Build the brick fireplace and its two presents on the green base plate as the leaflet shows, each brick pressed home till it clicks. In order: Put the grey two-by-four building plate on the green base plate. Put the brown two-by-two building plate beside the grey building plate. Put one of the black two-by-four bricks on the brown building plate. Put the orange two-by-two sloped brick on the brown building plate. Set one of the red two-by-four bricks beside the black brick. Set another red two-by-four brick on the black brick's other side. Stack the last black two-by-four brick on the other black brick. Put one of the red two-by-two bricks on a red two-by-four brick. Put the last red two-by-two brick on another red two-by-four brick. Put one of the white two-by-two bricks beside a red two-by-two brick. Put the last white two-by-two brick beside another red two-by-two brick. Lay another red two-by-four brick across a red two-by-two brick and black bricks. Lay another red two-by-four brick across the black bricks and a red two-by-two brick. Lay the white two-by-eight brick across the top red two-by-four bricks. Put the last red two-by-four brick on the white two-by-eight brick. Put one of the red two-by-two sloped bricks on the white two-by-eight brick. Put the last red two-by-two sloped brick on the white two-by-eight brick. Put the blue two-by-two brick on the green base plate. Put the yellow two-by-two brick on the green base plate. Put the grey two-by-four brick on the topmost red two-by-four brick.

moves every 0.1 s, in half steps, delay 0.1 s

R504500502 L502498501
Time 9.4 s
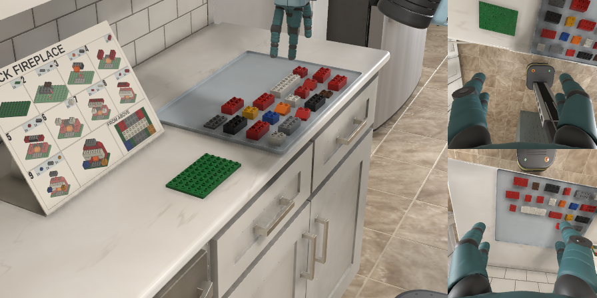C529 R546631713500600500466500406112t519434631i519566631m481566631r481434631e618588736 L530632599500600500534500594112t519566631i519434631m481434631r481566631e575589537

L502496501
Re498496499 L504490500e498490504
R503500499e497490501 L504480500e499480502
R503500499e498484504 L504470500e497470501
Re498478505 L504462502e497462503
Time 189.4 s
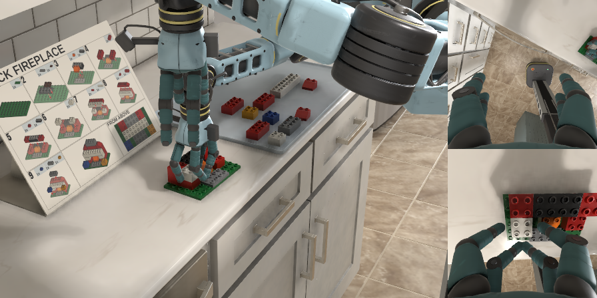C529 R481694573500600503554498584047t518467630i519531630m481505631r481495631e539638623 L483616481500600500508500600112t519566631i519434631m481434631r481566631e541574433

Rt500502500
hold
hold
R502488501e502502496
R503476503
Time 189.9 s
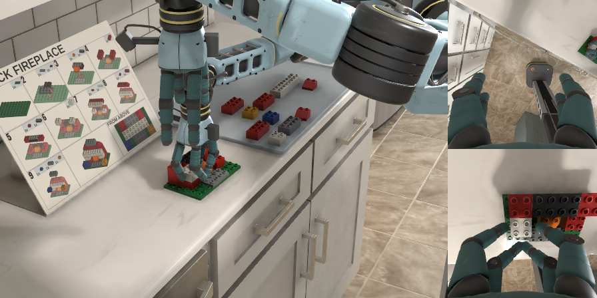C529 R481694574500600503554498584040t518472631i519528631m481505631r481495631e539638623 L483616481500600500508500600112t519566631i519434631m481434631r481566631e541574433

R512460512
R527454527
R554454550
R580464577498498499500
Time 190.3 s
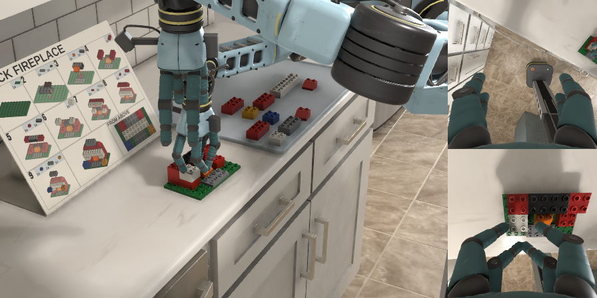C529 R482689575499600503555498584040t518472631i519528631m481505631r481495631e540638625 L483616481500600500508500600112t519566631i519434631m481434631r481566631e541574433

R599476597
R610486608499496497500
R616494613499496497500
R616500613499494497500e613464609
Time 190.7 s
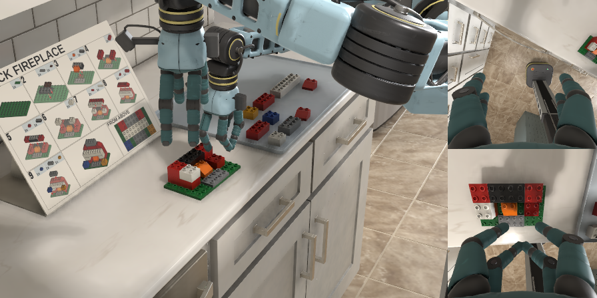C529 R497684589498600501554500584040t518472631i519528631m481505631r481495631e551638643 L483616481500600500508500600112t519566631i519434631m481434631r481566631e541574433

R615506610
R612510607498496495500
R602516596500496496500
R590522584
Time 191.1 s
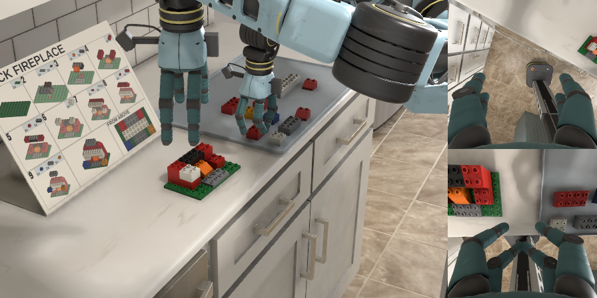C529 R516684608498600500551501586040t518472631i519528631m481505631r481495631e571629661 L483615481500600500508500600112t519566631i519434631m481434631r481566631e541574433

R569530566499498497500
R550534546
R530532526
R514526513
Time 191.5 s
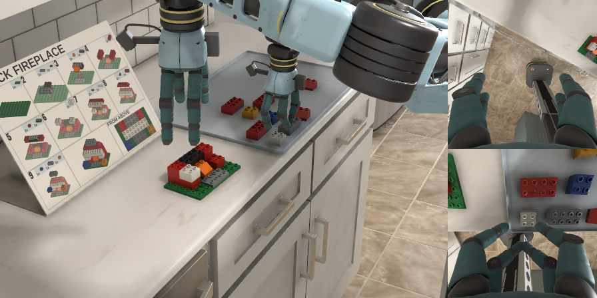C529 R529689620500600500550501586040t518472631i519528631m481505631r481495631e583614670 L483615481500600500508500600112t519566631i519434631m481434631r481566631e541574433

R505516504
R504508502
hold
hold
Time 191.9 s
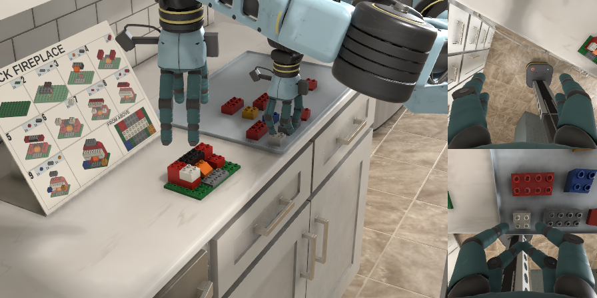C529 R530692622500600500550500586040t518472631i519528631m481505631r481495631e584614671 L483616481500600500508500600112t519566631i519434631m481434631r481566631e541574433

hold
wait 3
R501500498
hold
R501500498
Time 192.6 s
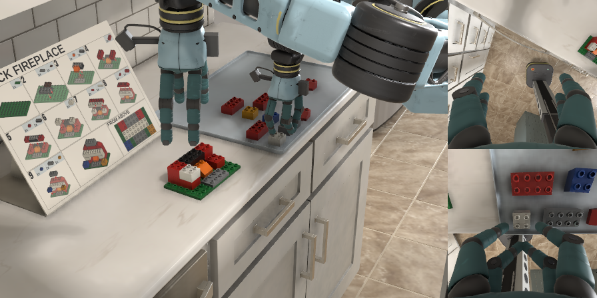C529 R530693622500600500550500586040t518472631i519528631m481505631r481495631e584614671 L483616481500600500508500600112t519566631i519434631m481434631r481566631e541574433

hold
hold
R501508498
R501516498500498500500
R501524498
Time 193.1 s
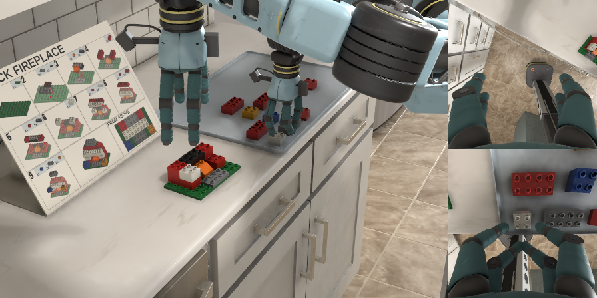C529 R530693621500600500550500586040t518472631i519528631m481505631r481495631e584614670 L483615481500600500508500600112t519566631i519434631m481434631r481566631e541574433

R502526501
R502524501
R500518500
R502512501
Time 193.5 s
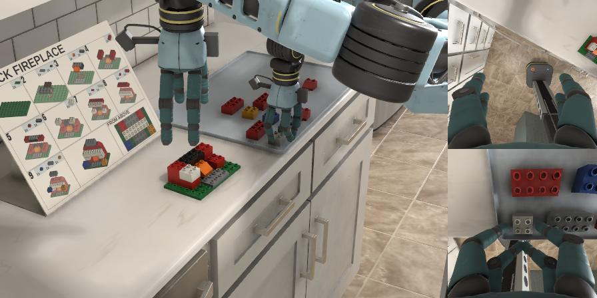C529 R530698621500600500550500587040t518472631i519528631m481505631r481495631e584617669 L483616481500600500508500600112t519566631i519434631m481434631r481566631e541574433

R503506499
R503502499
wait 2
Rt500504500i500495499m500500501r500500501
Ri500495499m500501500r500499500
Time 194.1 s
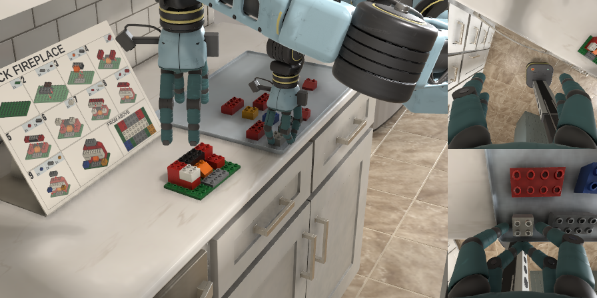C529 R530699621500600500550500587040t518472631i519528631m481505631r481495631e584618669 L483615481500600500508500600112t519566631i519434631m481434631r481566631e541574433

Rt500504500i500495500m500501500r500499500
R502502501t500504500i500496500
Rt500504501i500496501
Rt500502500i500495500
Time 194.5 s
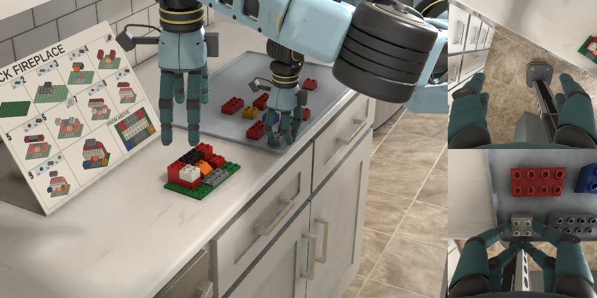C529 R530699621500600500550500587029t518477631i519522631m481507631r481493631e584618669 L483616481500600500508500600112t519566631i519434631m481434631r481566631e541574433

Rt500503499i500494498m500495497r500505497
Rt500507497i500487496m500488494r500512494
Rt500511496i500482493m500482490r500518490
Rm500483491r500517491
hold
Rt500511497r500517492
R502494501m500483491
R502482501
R495460496
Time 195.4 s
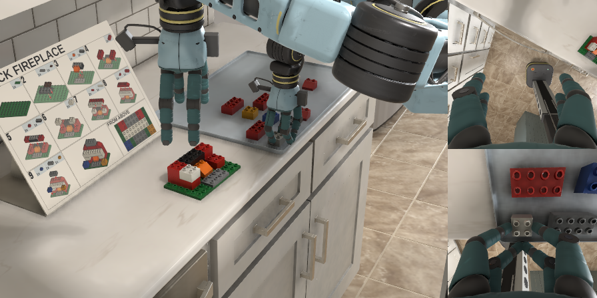C529 R530699621500600500550500587026t518478630i519521631m481505630r481495630e584618669 L483616481500600500508500600112t519566631i519434631m481434631r481566631e541574433

R486434487
R462420468500502500500
R431420443
R403436422500504500500
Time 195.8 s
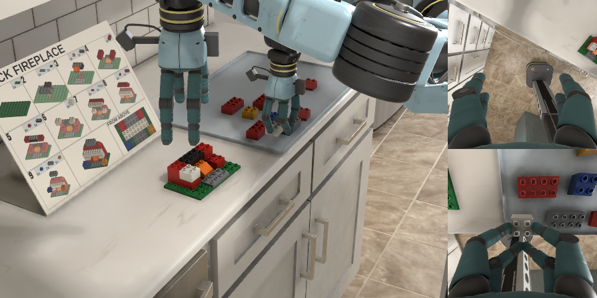C529 R527690619500600500550500587026t518478630i519521631m481505630r481495631e582617669 L483615481500600500508500600112t519566631i519434631m481434631r481566631e541574433

R386456408
R386476406501504503500
R395490412501504503500
R412504426
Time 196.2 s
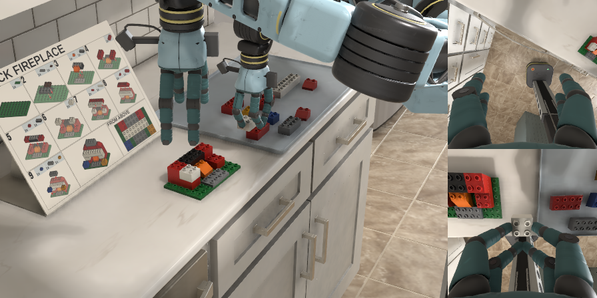C529 R507681604500600500552500585026t518478630i519521631m481505630r481495631e561634654 L482616481500600500508500600112t519566631i519434631m481434631r481566631e541574434

R432516441
R455524463
R476526481
R492522494
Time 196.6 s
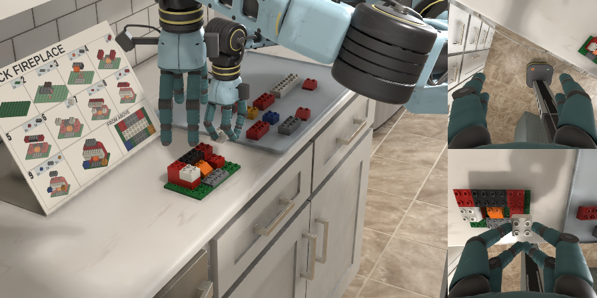C529 R496683595500600500553500585026t518478630i519521631m481505630r481495631e553636645 L483616481500600500508500600112t519566631i519434631m481434631r481566631e541574433

hold
hold
hold
R502500501
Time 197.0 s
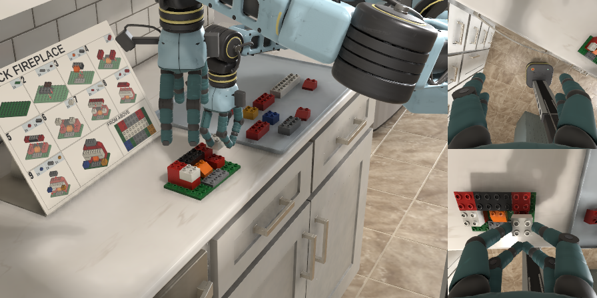C529 R494686594500600500553500585026t518478630i519521631m481505630r481495631e552637644 L483616481500600500508500600112t519566631i519434631m481434631r481566631e541574433

hold
Rt500513495i500479491m500479488r500521488
R501504498500502500500t500522491i500467483m500469478r500531478
R501510498t500525489i500463479m500464473r500535473
R501520498i500462478r500535472
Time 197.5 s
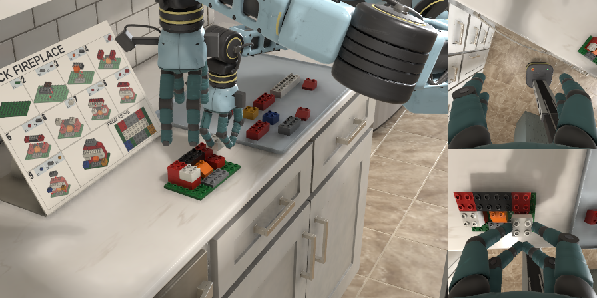C529 R494686594499600500553500585025t518479630i519520631m481505630r481495631e552637644 L483616481500600500508500600112t519566631i519434631m481434631r481566631e541574433

R503528499
R503528499
R503524499m500465472
R502514501
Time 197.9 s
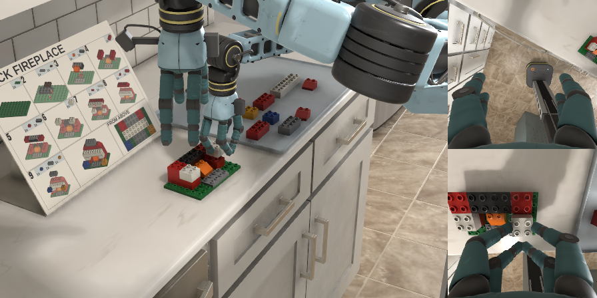C529 R494691593500600500553500585025t518479630i519520631m481505630r481495631e553638643 L483616481500600500508500600112t519566631i519434631m481434631r481566631e541574433

hold
hold
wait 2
R500500500500502500500
R499500502499502497500
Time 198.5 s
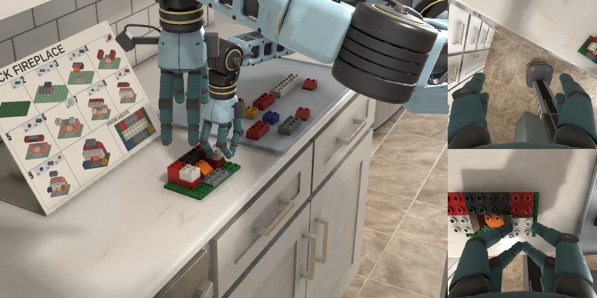C529 R494692593499600500553500585025t518479630i519520631m481505630r481495631e553639643 L483616481500600500508500600112t519566631i519434631m481434631r481566631e541574433

R499504502
R499508502
R501506503
R503504503
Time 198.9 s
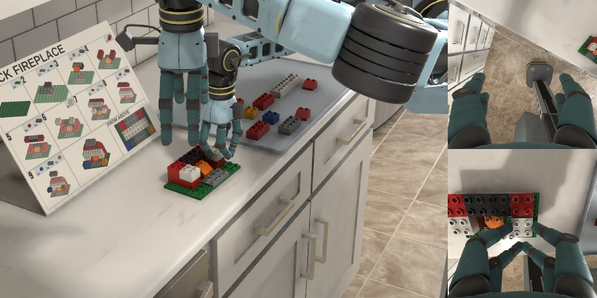C529 R494693593501600500554500584025t518479630i519520631m481505630r481495631e553639643 L483616481500600500508500600112t519566631i519434631m481434631r481566631e541574433

R505504504
R505504504
R504502500
R502502496
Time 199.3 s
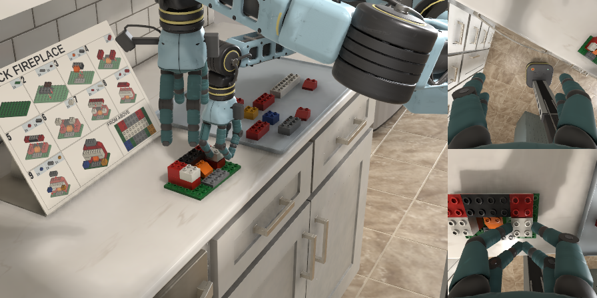C529 R494693594500600500554500584025t518479630i519520631m481505630r481495631e553639643 L483616481500600500508500600112t519566631i519434631m481434631r481566631e541574433

R499502497
R496504500
R498504504
R503508503
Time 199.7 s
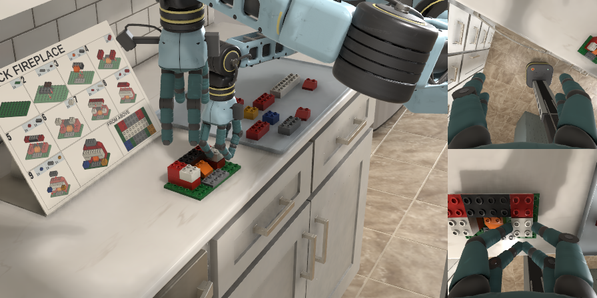C529 R494693593501600500554500584025t518479630i519520631m481505630r481495631e552639642 L483615481500600500508500600112t519566631i519434631m481434631r481566631e541574433

R503518503
R504528502
R504526502
hold
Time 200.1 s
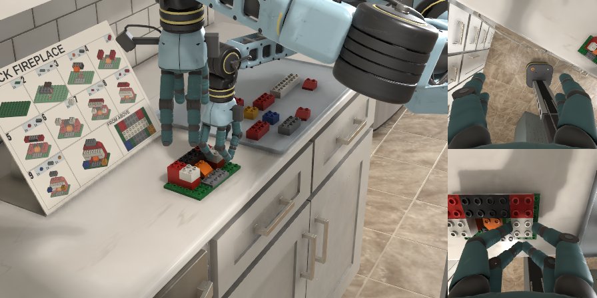C529 R493694593500600500554500584025t518479630i519520630m481505630r481495631e553639642 L483616481500600500508500600112t519566631i519434631m481434631r481566631e541574433

R503512503
R503504503
R503502503
hold
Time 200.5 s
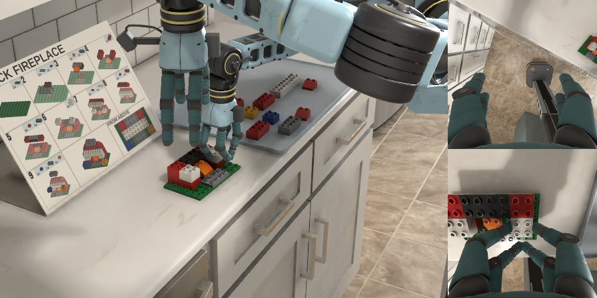C529 R494694593499600500554500584025t518479629i519520630m481505630r481495631e553639642 L483616481500600500508500600112t519566631i519434631m481434631r481566631e541574434

hold
hold
Rt500492500i500501498
Rt500489500i500509499
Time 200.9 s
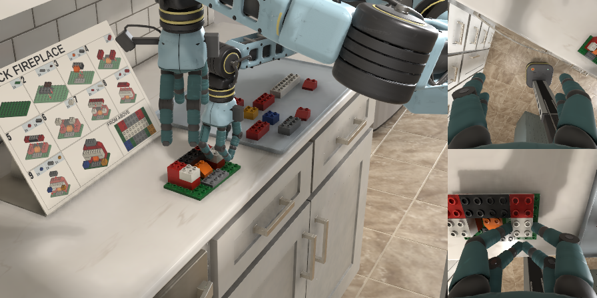C529 R494694593500600500554500584025t518479630i519520630m481505630r481495631e553639642 L483616481500600500508500600112t519566631i519434631m481434631r481566631e541574433

Rt500486499
R502500501500500500500t500492500i500511500
Rt500501501i500506501
Rt500509502i500502501
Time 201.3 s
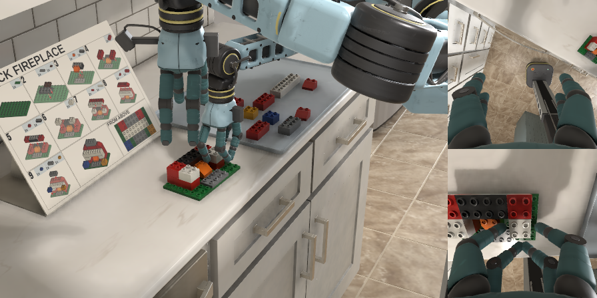C529 R494695594501600500554500584045t518467629i519528629m481505630r481495631e553639642 L483616481500600500508500600112t519566631i519434631m481434631r481566631e541574433

Ri500499501
R502500501t500503501i500498501
Rt501499500i500498501
Rt501497500
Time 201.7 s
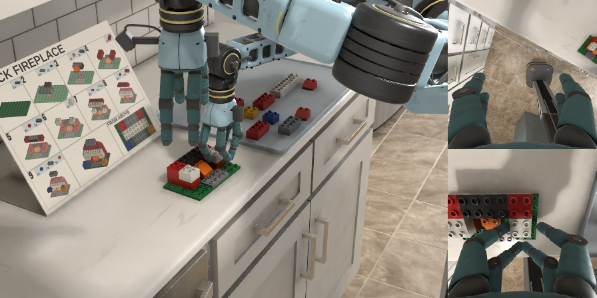C529 R494694594500600500554500584039t518474631i519529630m481505630r481495631e553639642 L483615481500600500508500600112t519566631i519434631m481434631r481566631e541574433

hold
Rt500499500
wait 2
R502488501
R503474503
R502456510500502500500
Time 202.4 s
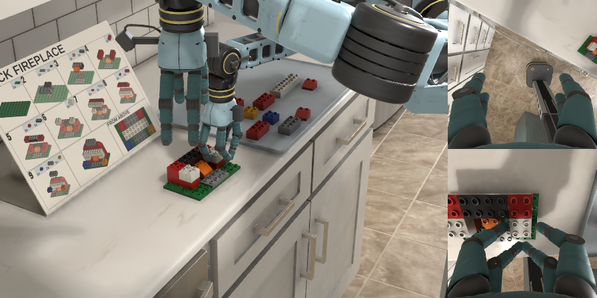C529 R494694594501600500554500584041t519472631i519528631m481505630r481495631e553639642 L483616481500600500508500600112t519566631i519434631m481434631r481566631e541574433

R505444524500508500500
R506444555500522500500
R510452592500540500500e534480548
R512466626500562500500
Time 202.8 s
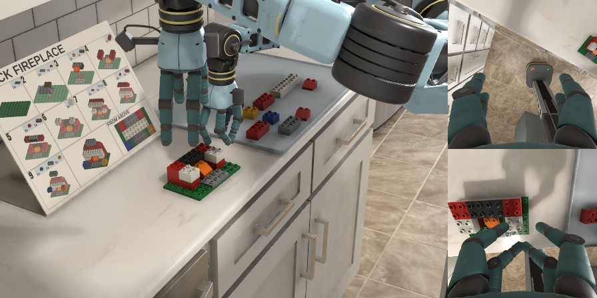C529 R494685599500600500560500580041t519472631i519528631m481505630r481495631e553636646 L483616481500600500508500600112t519566631i519434631m481434631r481566631e541574433

R514478646500580500500
R516486651500594500500
R515494649501600498500
R514498646501602498500
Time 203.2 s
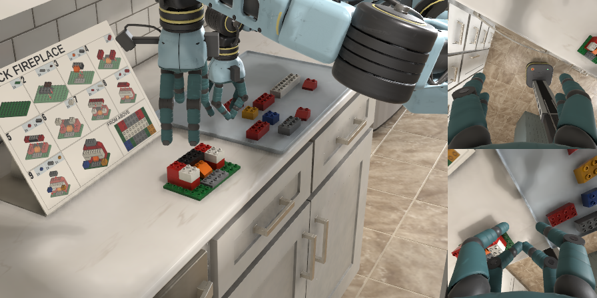C529 R497681626500600499593501536041t519472631i519528631m481505630r481495631e566630659 L483615481500600500508500600112t519566631i519434631m481434631r481566631e541574433

R514504646501602498500
R513508648502598501500
R514514646502590501500e535480520
R513522633502574501500
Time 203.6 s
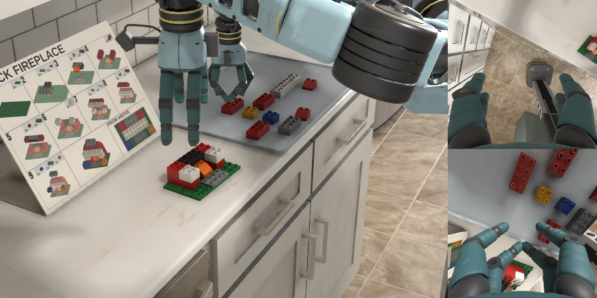C529 R498682648500600499599500485041t519472631i519528631m481505630r481495631e573626664 L483616481500600500508500600112t519566631i519434631m481434631r481566631e541574433

R512530615503558499500
R510538585503540499500
R507544558503524499500
R505540528
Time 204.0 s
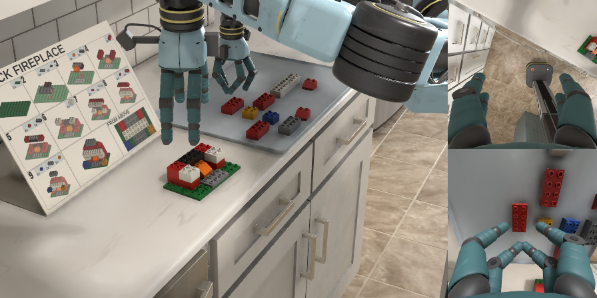C529 R500687667500600499588499453041t519472631i519528631m481505630r481495631e576624665 L483615482500600500508500600112t519566631i519434631m481434631r481566631e541574433

R504530511
R502516501502500501500
hold
hold
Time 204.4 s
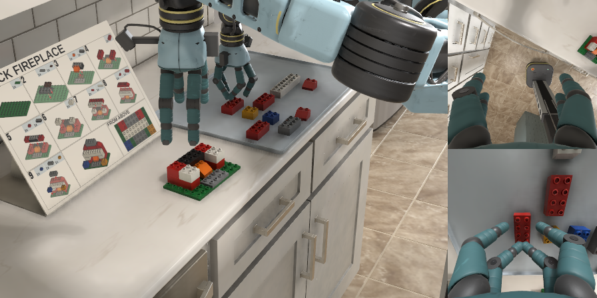C529 R500692670500600500587500450041t519472631i519528631m481505630r481495631e576626664 L483615481500600500508500600112t519566631i519434631m481434631r481566631e541574433

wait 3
Rt500495500i500505500m500497495r500503495
Rm500530501r500470501
Rm500530501r500470501
hold
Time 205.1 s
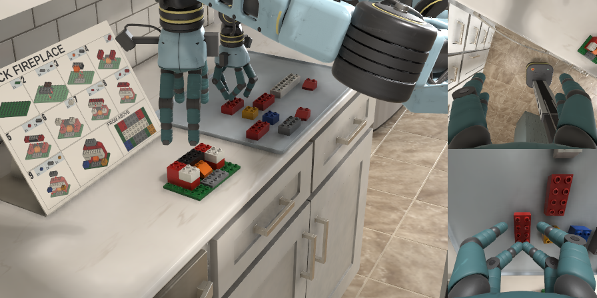C529 R500693670500600500587500450047t519468631i519531631m481508629r481491630e576626664 L483615481500600500508500600112t519566631i519434631m481434631r481566631e541574433

hold
Rm500505500r500496500
Rm500501500
hold
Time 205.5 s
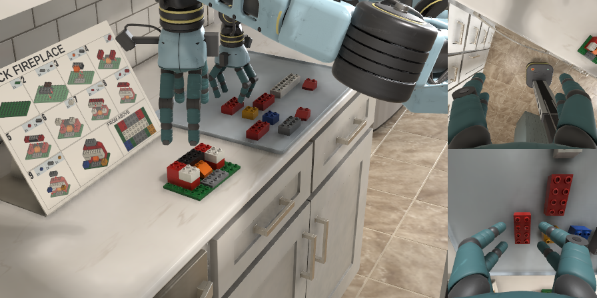C529 R500693670500600500587500450050t519467631i519533631m481534631r481466631e576626664 L483615481500600500508500600112t519566631i519434631m481434631r481566631e541574433

hold
R503512499t500505500i500495500m500495500r500505500
R501526498
R501534498t500505500m500495500r500505500
R503532499t500505500i500495500m500495500r500506500
R503522499t500505500i500495500m500495500r500506500
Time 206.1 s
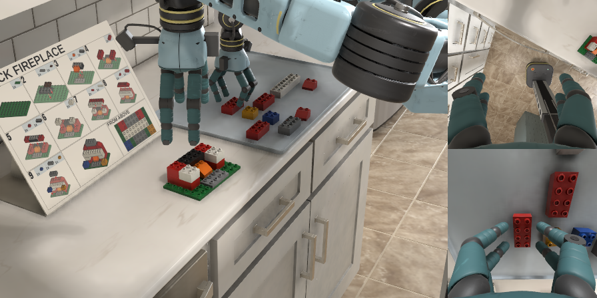C529 R500697670500600500587500450041t519472631i519529631m481530631r481470632e575628663 L483615481500600500508500600112t519566631i519434631m481434631r481566631e541574433

Rt500505500m500495500r500506500
Rt500505500i500495500m500495500r500506500
Rt500505500i500495500m500494500r500506500
Rt500505500m500495500r500506500
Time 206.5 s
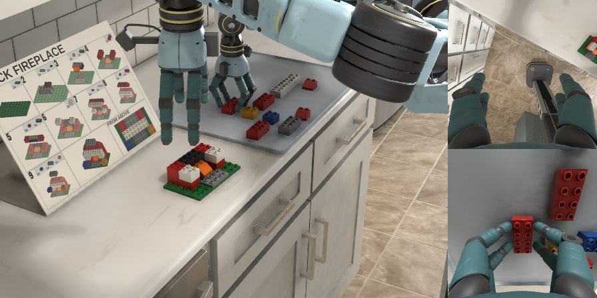C529 R500699670500600500587500450030t519478631i519524631m481524631r481477632e575628663 L483615481500600500508500600112t519566631i519434631m481434631r481566631e541574433

Rt500501500i500499500m500498500r500503499
Rt500505498i500492498m500491497r500509497
Rt500509496i500484495m500484494r500516494
Rt500512496i500480493m500480493r500519493
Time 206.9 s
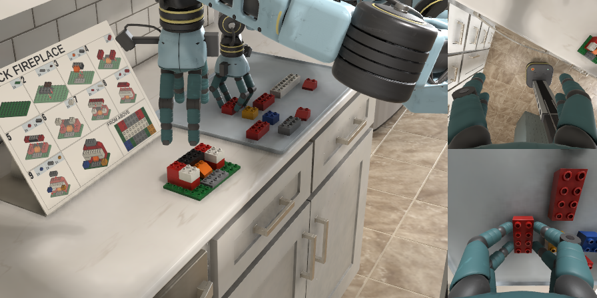C529 R500699670500600500587500450028t519479631i519523631m481523631r481479631e575628663 L483615481500600500508500600112t519566631i519434631m481434631r481566631e541574433

Rt500511496m500481493
hold
Ri500482494
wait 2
R503488499
R502474496
R499452488
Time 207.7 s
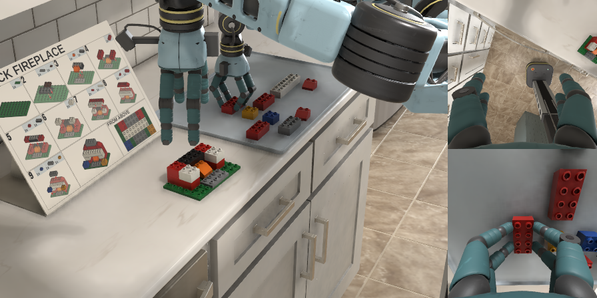C529 R500698670500600500587500450026t519480630i519522631m481522631r481480631e575628663 L483615481500600500508500600112t519566631i519434631m481434631r481566631e541574433

R492434473
R483426440
R473428407
R464440379500502500500
